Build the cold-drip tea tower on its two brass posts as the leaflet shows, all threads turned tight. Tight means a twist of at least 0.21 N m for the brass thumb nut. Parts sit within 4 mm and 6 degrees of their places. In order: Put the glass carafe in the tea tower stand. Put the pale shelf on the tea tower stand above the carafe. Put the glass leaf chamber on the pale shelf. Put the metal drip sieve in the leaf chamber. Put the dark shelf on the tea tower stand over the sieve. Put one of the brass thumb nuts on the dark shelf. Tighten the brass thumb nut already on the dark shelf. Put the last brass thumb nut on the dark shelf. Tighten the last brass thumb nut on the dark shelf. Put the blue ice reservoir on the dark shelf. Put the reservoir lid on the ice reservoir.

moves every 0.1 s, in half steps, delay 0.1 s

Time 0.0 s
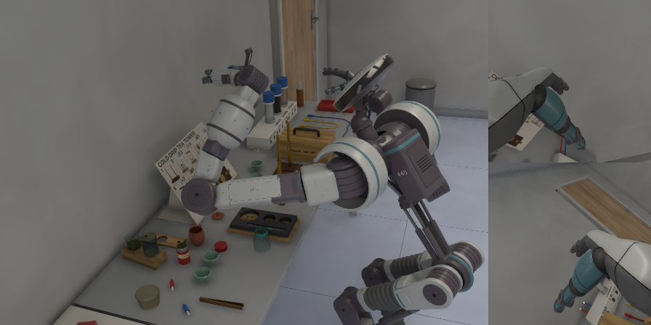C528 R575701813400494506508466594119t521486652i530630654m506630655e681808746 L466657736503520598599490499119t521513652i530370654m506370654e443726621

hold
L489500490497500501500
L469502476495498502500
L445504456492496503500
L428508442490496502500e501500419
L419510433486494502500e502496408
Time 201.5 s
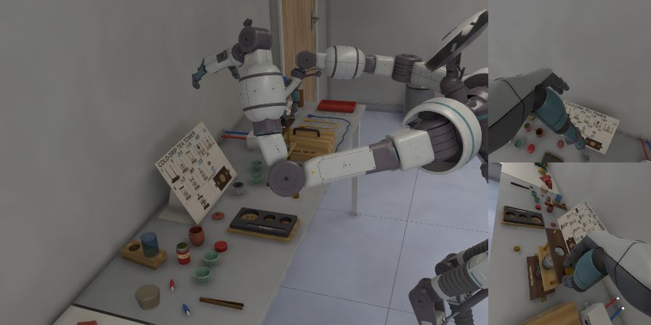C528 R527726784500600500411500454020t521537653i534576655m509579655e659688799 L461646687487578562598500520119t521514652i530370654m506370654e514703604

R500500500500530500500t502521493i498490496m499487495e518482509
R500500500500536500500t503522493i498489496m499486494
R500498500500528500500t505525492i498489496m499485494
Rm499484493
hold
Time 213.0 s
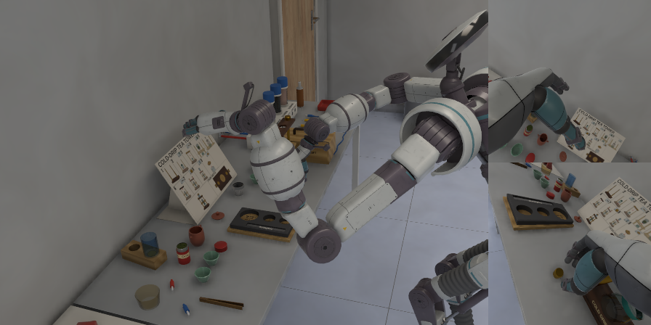C528 R527784724500600500404500471040t521527653i534588655m509588655e649710790 L455667634480549585597500523119t521514652i530370654m506370654e536747578

R502532496
R501530498
R500518500
hold
hold
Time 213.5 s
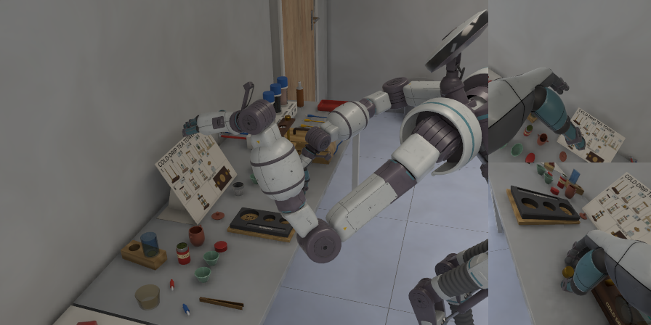C528 R528791723500600501404500471040t521527653i534587655m509588655e648713789 L455667634480549585597500523119t521514652i530370654m506370654e536747578

R500504500498502499500i499501500
hold
R502504501500500500500
Rt501503500i500498500m500498500
Rt501506500i500495500m500495500
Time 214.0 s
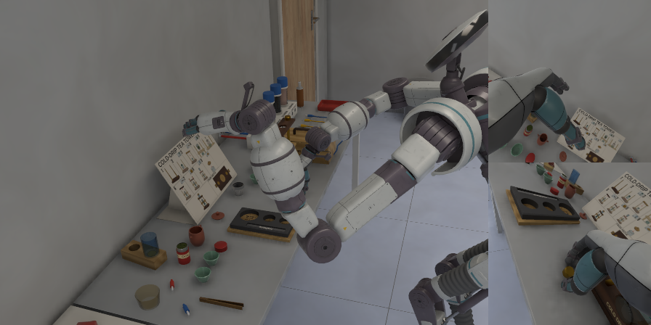C528 R528791723500600500404500471040t521528653i533588655m509588655e648713789 L455667634480549585597500523119t521514652i530370654m506370654e536747578

Rm500495500
Rt501506500i500494500m500495500
Rt500506500i500494500m500495500
Rt500506500i500494500m500495500
Rt500506500i500494500m500495500
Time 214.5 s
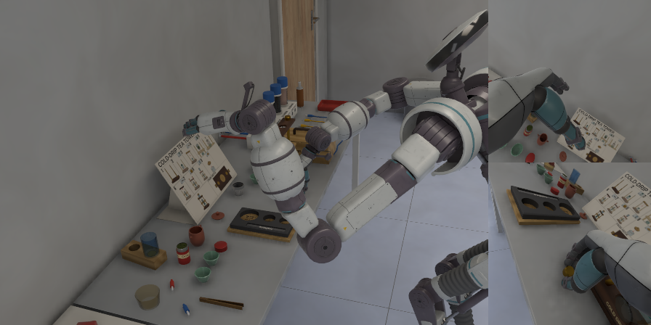C528 R528790723501600500404501471028t521532654i533580655m509581655e648713789 L455667634480549585597500523119t521514652i530370654m506370654e536747578

Rt500507500i500494500m500495500
Rt500508499i500494500m500495500
Rt500504499i500498500m500499500
Rt501509497i500497498m500498498
Rt501515496i499495498m500496498
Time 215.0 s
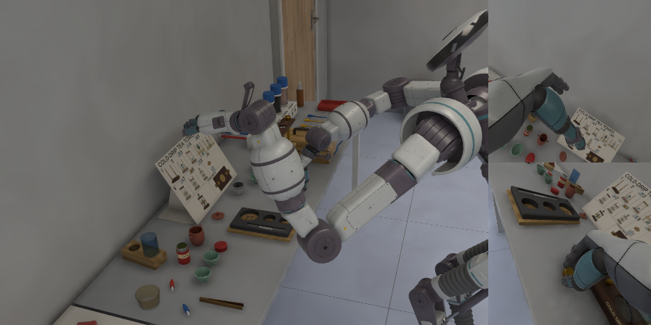C528 R528790723501600500404501471021t521535654i534575655m509577655e648713789 L455667634480549585597500523119t521514652i530370654m506370654e536747578

Rt502519495i499493497m499493497
R497500501t502517496
R499494502
R500478500i499492498
R500458500
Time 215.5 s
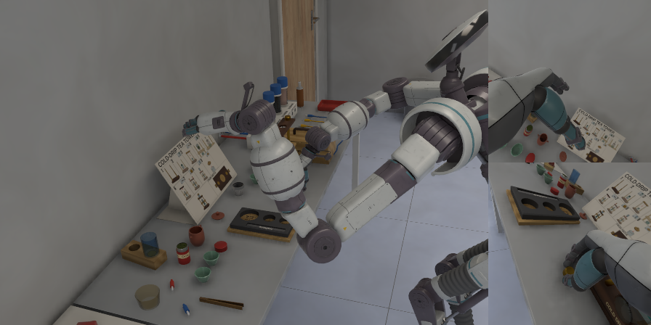C528 R528789723500600500404501471018t521537653i534575655m508576654e649712790 L455667634480549585597500523119t521514652i530370654m506370654e536747578

R501426498500506500500e502460510
R503402499500512500500e504442515
R504384500500516500500e502436514
R504384500500516500500e501438512
R503382504500518500500e502434510
